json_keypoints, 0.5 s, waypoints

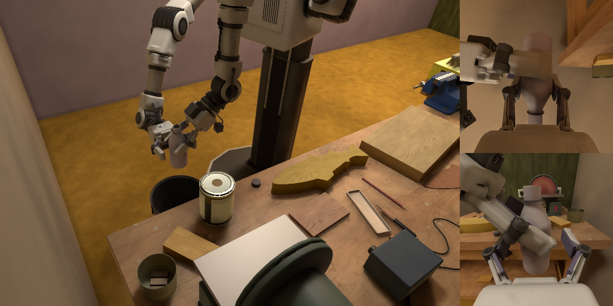R 652 128 893, 26 96 9, 97 -26 0, 89. L 656 116 907, 74 -20 -64, 26 97 0, 49. Camera 1127 682 1483, -61 -48 -63, -65 76 5
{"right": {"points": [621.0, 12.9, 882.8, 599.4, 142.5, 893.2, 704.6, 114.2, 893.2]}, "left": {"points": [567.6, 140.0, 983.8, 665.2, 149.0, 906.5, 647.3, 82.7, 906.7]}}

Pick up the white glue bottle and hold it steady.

{"right": {"points": [618.9, 13.4, 879.7, 620.2, 136.9, 890.0, 679.7, 120.9, 890.0]}, "left": {"points": [567.6, 140.0, 983.9, 664.9, 148.3, 906.6, 647.4, 83.2, 906.8]}}
